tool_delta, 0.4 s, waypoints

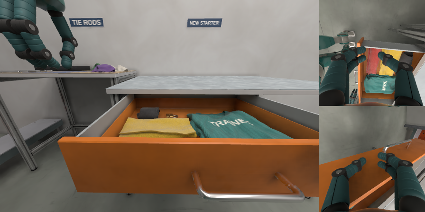R 299 162 112, -54 82 19, -84 -53 -8, 26, tips 0 -22 146, 12 21 147, -12 21 147. L -199 -12 223, 0 100 0, -3 0 100, 27, tips 0 23 145, 12 -22 147, -12 -21 147. Base. Head 0 20. Camera 249, 0 34 94, 100 0 0

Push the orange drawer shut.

R487499502500500500499t500499500i500500500m500500500 L500500500500500500499t500500501i500500500m500500500 B500500500 E500495
